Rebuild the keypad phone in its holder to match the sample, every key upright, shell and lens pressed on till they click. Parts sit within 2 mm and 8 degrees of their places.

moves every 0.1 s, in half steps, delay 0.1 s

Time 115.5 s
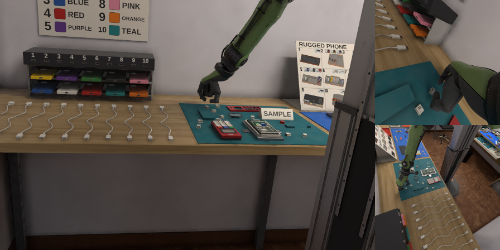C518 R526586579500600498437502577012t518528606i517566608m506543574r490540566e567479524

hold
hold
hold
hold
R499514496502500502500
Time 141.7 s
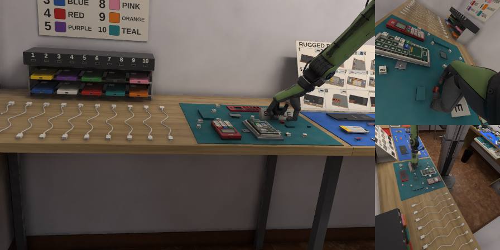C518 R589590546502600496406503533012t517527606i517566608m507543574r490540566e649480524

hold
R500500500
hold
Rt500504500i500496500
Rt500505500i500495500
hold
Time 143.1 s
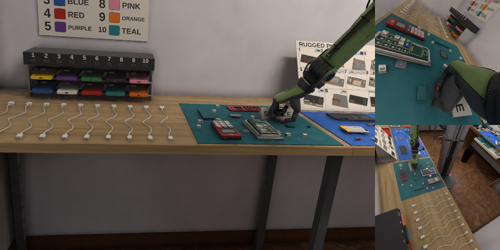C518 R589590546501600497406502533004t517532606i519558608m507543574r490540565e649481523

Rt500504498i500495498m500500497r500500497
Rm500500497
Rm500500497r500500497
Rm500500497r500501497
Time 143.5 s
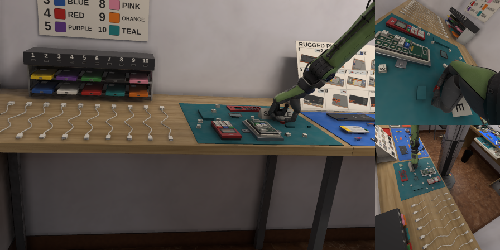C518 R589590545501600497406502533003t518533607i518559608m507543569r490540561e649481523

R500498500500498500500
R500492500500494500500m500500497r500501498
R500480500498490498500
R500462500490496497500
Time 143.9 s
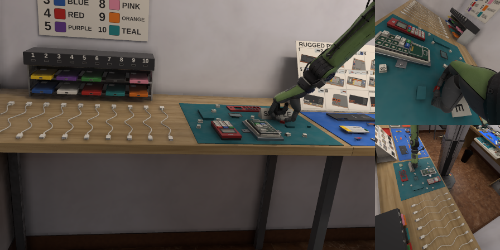C518 R589590546502600497405502531003t518533607i518559608m507543566r490541558e649480524

R498450502481504495500
R496444501473508492500
R496444501472506488500
R496454499476502484500
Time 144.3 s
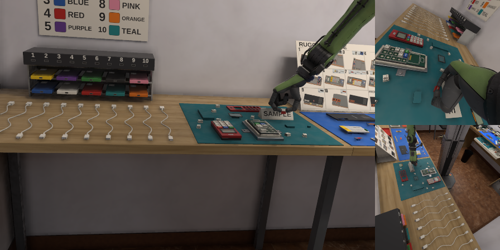C518 R589580545505599484405510531003t518533607i518559608m507543565r490542558e644467533

R496466499482498485500
R498480498
R500492498496498497500
hold
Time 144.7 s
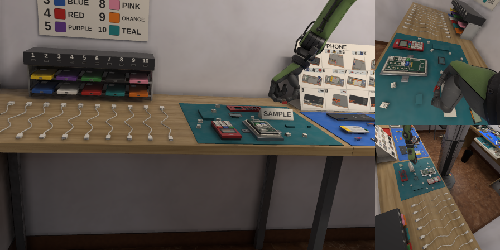C518 R588573545514595472407523529003t518533607i518559608m507543565r490542558e633455541

hold
B501500499
B509500490
B523499473
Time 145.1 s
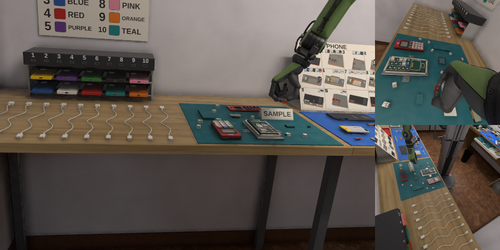C518 R588572545514595471407523529003t518533607i518559608m507543565r490542558e632455541

R496502501 B538498451
R496504501 B549497436
B554496431
B552496432
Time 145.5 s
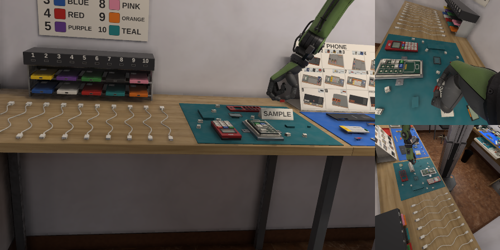C518 R587572549511595470410523537003t518533607i518559608m507543565r490542558e630455541

R504500501500502500500 B545496442
B532497458
R502498498500500500500 B516498478
hold
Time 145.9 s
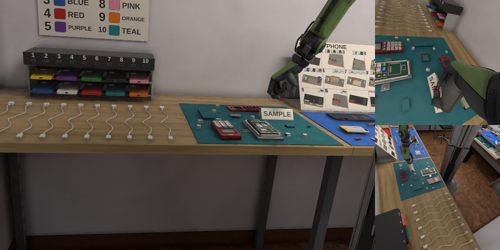C518 R589573556507595468418523552003t518533607i518559608m507543565r490542558e631455540

R500496498
R500498498
hold
hold
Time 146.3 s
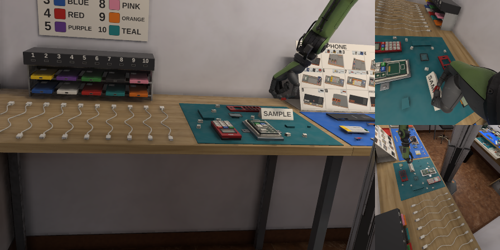C518 R591572556506595468418523553003t518533607i518559608m507543565r490542558e631455541

hold
hold
hold
R492504489503510496500 B500500500
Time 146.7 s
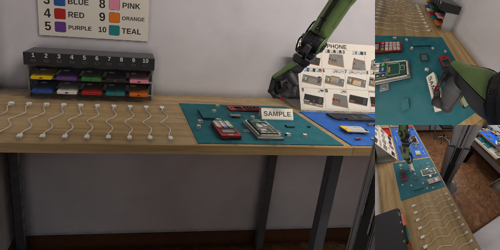C518 R590572556506595468418523553003t518533607i518559608m507543565r490542558e631455541

R485506478503522492500
R482506469505530493500
R483506467507534495500
R486506470509536497500
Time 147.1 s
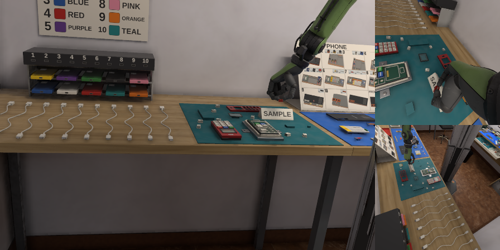C518 R587573552506595469427525564003t518533607i518559608m507543565r490542558e632455540

R490506472506536499500
R489504476506536501500
R489504478504536503500
R491504480504536503500
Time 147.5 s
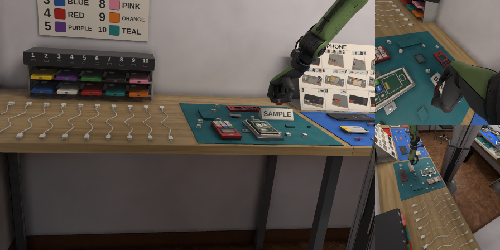C518 R585575546499596474447522582003t518533607i518559608m507543565r490542558e638461535

R493502481502536502500
R493502481502538502500
R493504481502538502500
R493504481502536502500
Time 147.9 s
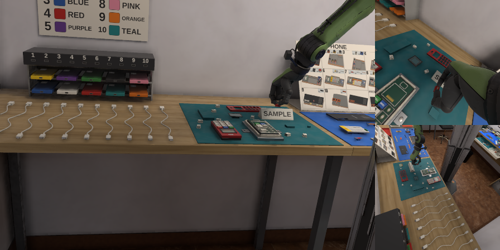C518 R583575542490597477472519594003t518533607i518559608m507543565r490542558e642468527

R495504479500536502500
R493504479499536504500
R493504481499536504500
R493502481500536502500t499503499i501494497m500501499r500501500
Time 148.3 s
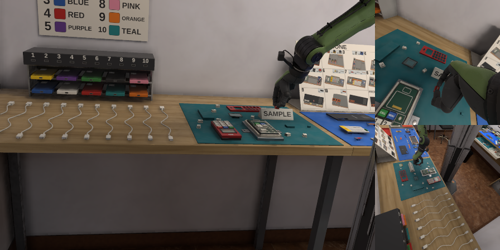C518 R581576537482597481498519598003t518533607i518559608m507543565r490542558e645477519

R492502483500538502500
R493502481500538502500
R493504479497536504500
R491504480497536504500
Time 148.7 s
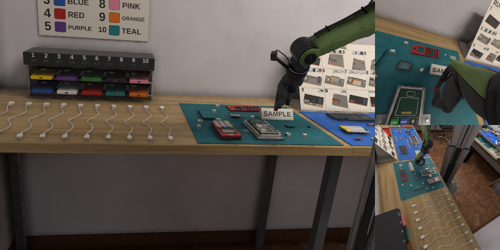C518 R579577533476596487525520595004t517532607i518558608m507544564r490543557e646485511

R491506480498536502500
R491506480498536502500
R491506478498536502500
R491506480498536502500
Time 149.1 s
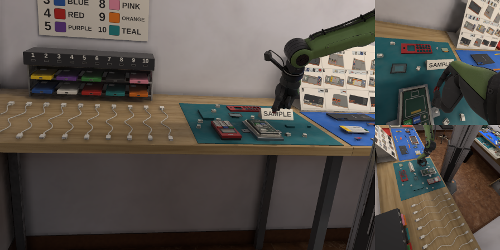C518 R577578529471595492549522584004t517532608i518558608m507544564r490543557e643493504

R489504480498536502500
R489504480498538500500
R487504480498538500500
R487504480498536500500
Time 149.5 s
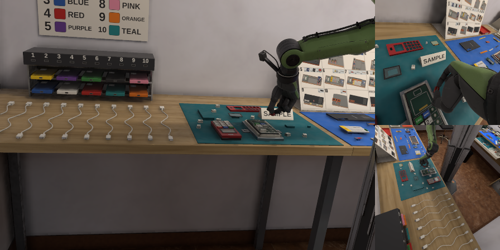C518 R574579525469595499570524567004t517532608i518558608m507544564r490543557e639501497

R489502480498536500500t500504497i501496498
R491504478498536500500
R489504478498536498500
R489504480500536498500
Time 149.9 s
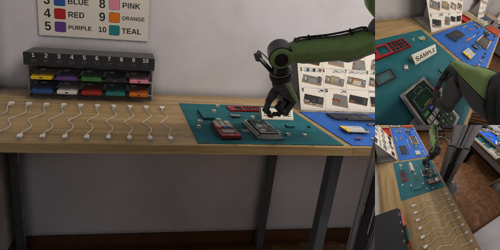C518 R572579521469595507586525545004t517532607i519558608m507544564r490543557e633507491

R489506480500536498500
R490506482501534496500
R490504484501528496500
R493502491500516498500
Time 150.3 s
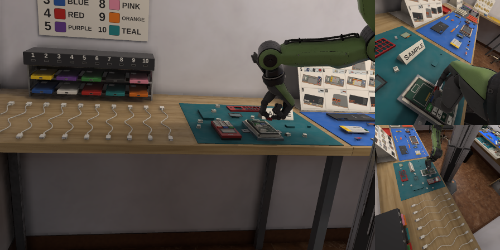C518 R570581517474595514595523521003t517533607i519558608m507544564r490543557e626513487

R499500496
hold
hold
hold
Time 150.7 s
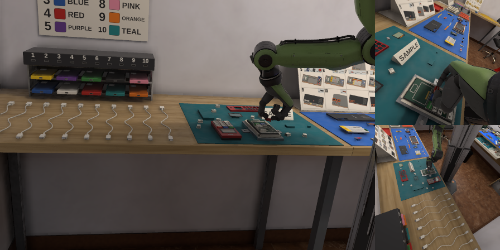C518 R569581516476596516597522514003t517533607i519558608m507544564r490543557e624514486

hold
hold
B500500495
B500500481
B500500464
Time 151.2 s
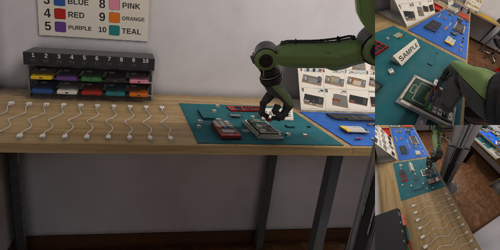C518 R570581516476596517597522513003t517533607i519558608m507544564r490543557e624514486

B500500454
B500500458
B500500472
hold
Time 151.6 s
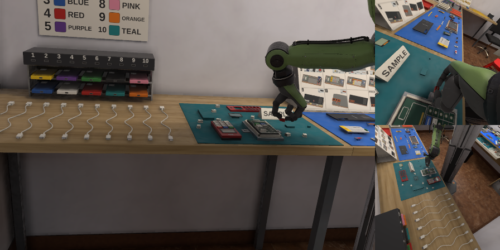C518 R581581518478596519598522501003t517533607i519558608m507544564r490543557e631514481

hold
hold
hold
Rt501504497
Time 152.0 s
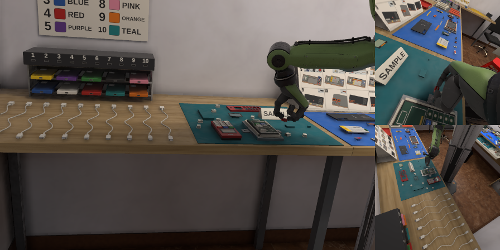C518 R582581518478596520598522500003t517533607i519558608m507544564r490543557e632514481

hold
hold
R470500496490494497500
R443500491481488493500
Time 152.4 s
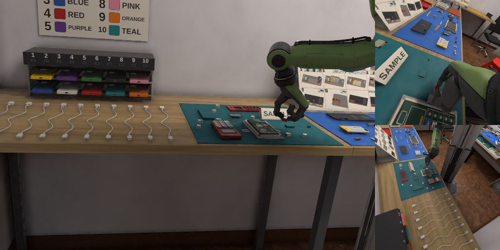C518 R582581518479596519598522501003t518533607i519559609m507544564r490543558e632514481

R436502493481488493500
R448502496484490496500
R470502498490494499500
hold
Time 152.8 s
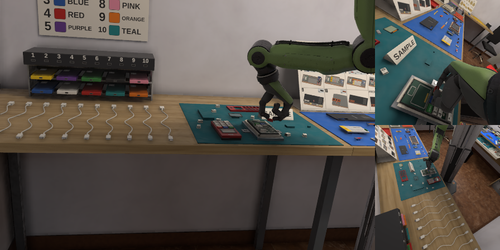C518 R569581516481598504598518506003t518533607i519559609m507544564r490543558e619519481

R500500498
hold
hold
hold
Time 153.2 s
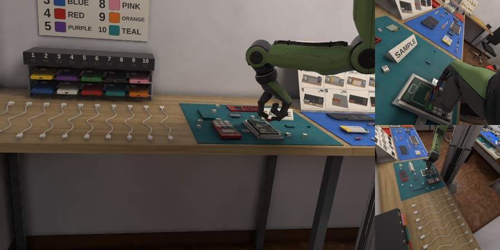C518 R569581516481598504598518506003t518533607i519559609m507544564r490543558e617519481

hold
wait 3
R502500500
hold
hold
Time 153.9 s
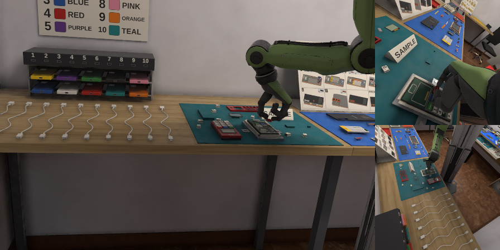C518 R569581516482598504598518506003t518533607i519559609m507544564r490543558e618519481

hold
R500510500501498504500
R502518500501496506500
R502516498501496506500
R498508498
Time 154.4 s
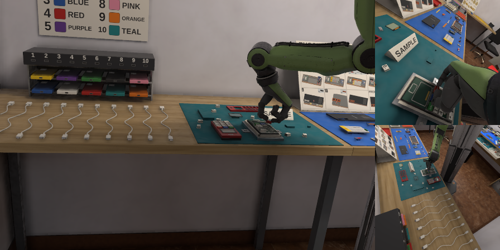C518 R570583516479598504598520508003t518533607i519559609m507544564r490543558e619519481

hold
hold
R502500502
R501500504
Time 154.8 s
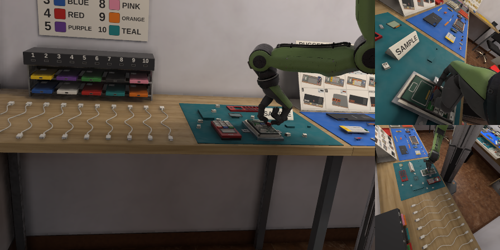C518 R569584516478597504597522509003t518533607i519559609m507544564r490543558e619519480

hold
hold
hold
Rt500502499i500497498
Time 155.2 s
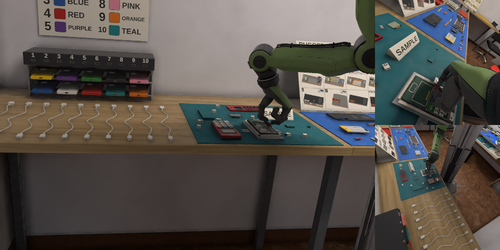C518 R570584516478597504597522509003t518533607i519559609m507544564r490543558e619519481

R500500500500500500500t499500500i500499500
Rt500498500i500502500
Rt500497500i500503500
Rt500495501i499506500m500500501
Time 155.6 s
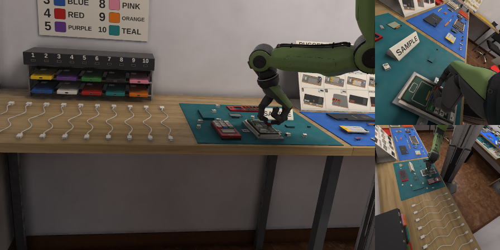C518 R569584516478597504597522509004t517533607i518559609m507544564r490543558e619519481

Rt500497500i499506500m500499505r500499504
Ri499504499m500499507r500499505
Ri500501499m500499507r500499505
Rm499500505r500499505
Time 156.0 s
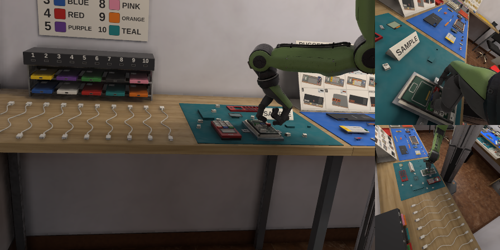C518 R570584516478597504597522509011t517528607i517565608m507543568r490542561e619519481

hold
Rm500500502
hold
hold
R500486502t500499500i500501500
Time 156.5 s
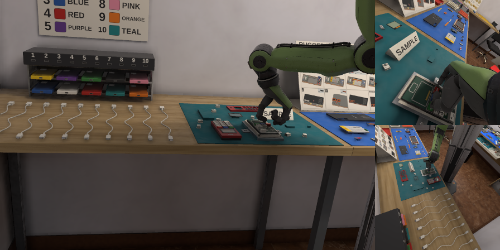C518 R570584516478597504597522509011t517528607i518565608m506543574r490541566e619519481

R501472504502498500500
R505462519504488499500
R511460536507478497500
R515474551505472495500
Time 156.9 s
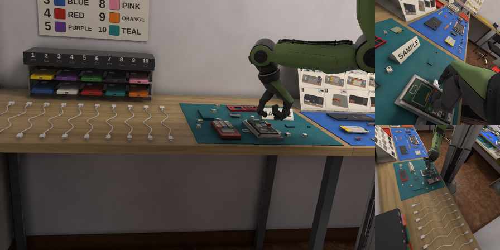C518 R570579518478597505597521513012t517527607i518566608m507543574r490541566e621518482

R517492563505466493500
R518500569505464493500
R520500572505464491500
R522498572505464491500
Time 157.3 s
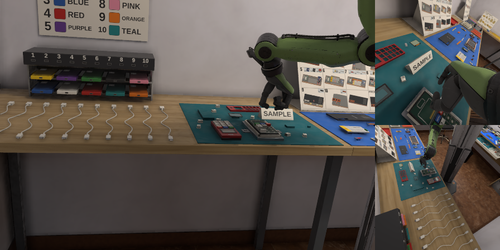C518 R574576531481598504592516536012t517527607i518566608m507543574r490541566e626514491

R522498572505464491500
R520498572506464489500
R519498574506466489500
R519498574506466489500
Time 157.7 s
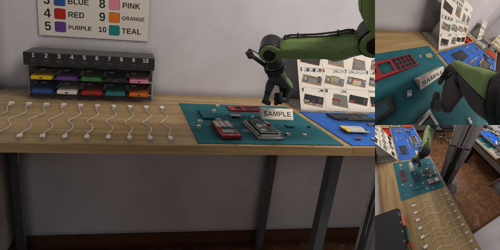C518 R578576546488599503579508560012t517527607i518566608m507543574r490541566e629509501

R520498570504464488500
R520496570504464486500
R522496572504466486500
R519496576504466486500
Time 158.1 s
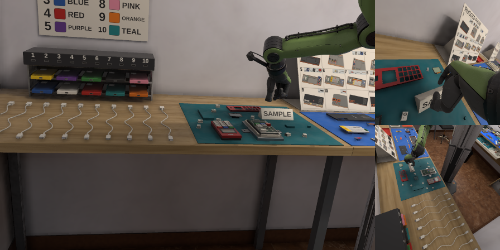C518 R583576562496600504561499579012t517527607i518566608m507543574r490541566e632504509

R519498578502466486500
R521514578502470488500
R521530576499474492500
R516540553498486500500
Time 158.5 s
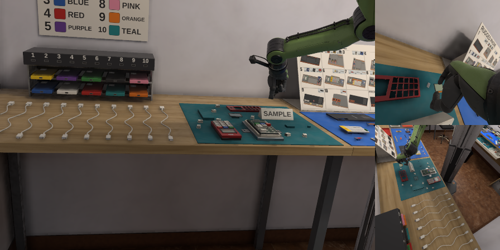C518 R588577578505600505540493592012t517527607i518566608m507543574r490541566e631500515

R508542526497498506500
R505526507
R502508500
hold
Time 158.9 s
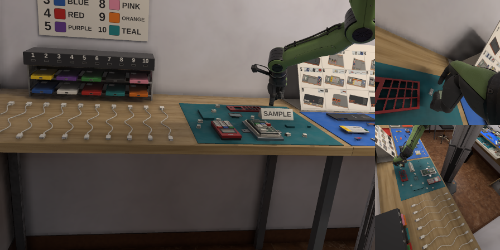C518 R590585586504600504534495594012t517527607i518566608m507543574r490541566e626502516

hold
hold
hold
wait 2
R495514503498500502500
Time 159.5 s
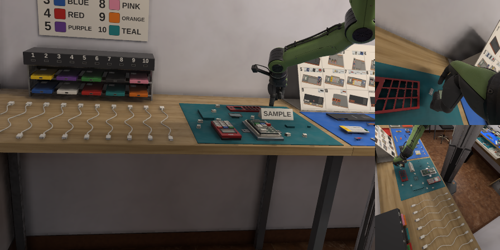C518 R590585586504600504534495594012t517527607i518566608m507543574r490541566e626502516

R493530505496502501500
R494528501496500501500
R496514497498500502500
R499506496
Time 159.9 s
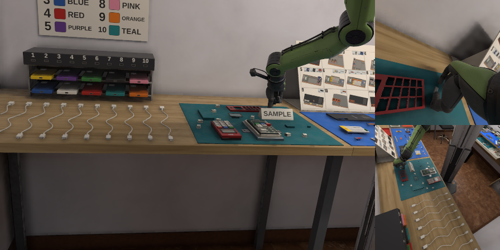C518 R589590586503600501535498594012t517527607i518566608m507543574r490541566e622504515

R500504498
hold
hold
hold
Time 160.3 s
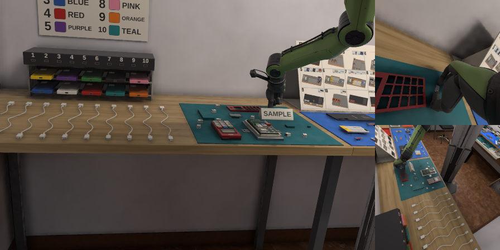C518 R589591586503600501535498594012t517527607i518566608m507543574r490541566e621505515

Rt500505500i500495500
hold
Ri500495500
Rt500502500i501495500
Ri501495500
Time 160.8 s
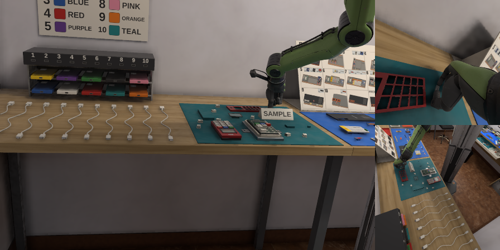C518 R589591586503600501535498594005t517532607i518562608m507543574r490541566e621505515

Rt500498499i500499499
Rt500501498i500498498m500500499r500500499
Rt500502498i500498498m500500497r500500497
Rt501504499i501496499
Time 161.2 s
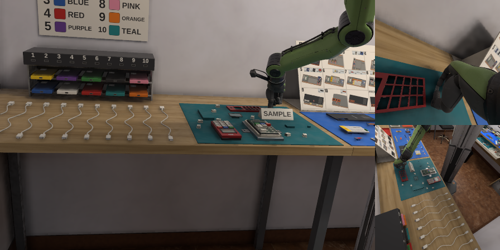C518 R589591586503600501535498594005t517531606i518559607m507543574r490541565e621505515

Rm500500497r500500497
Rm500500497r500500497
Rm500500497
Rt500503498m500500497r500501497
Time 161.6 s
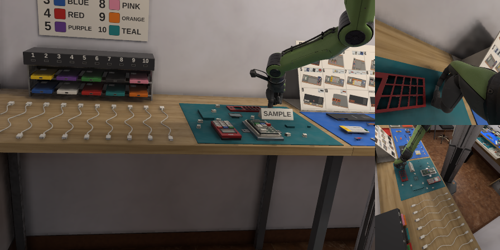C518 R589591586503600501535498594004t518532607i519559608m507543570r490541562e621505515

R498496500500498498500
R498484500501496496500m500500497r500501498
R494460497503498494500
R487436490505502493500
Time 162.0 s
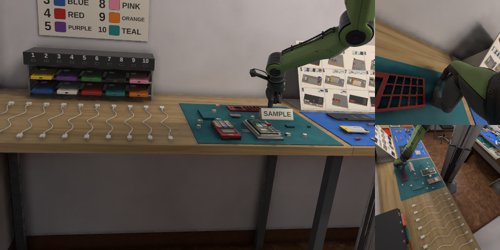C518 R589590586504600501534497594004t518532607i519559608m507543567r490542559e622504515

R481434479507512497500m500501499r500501499
R477452466505524505500
R474474458503534509500
R476492458500536510500
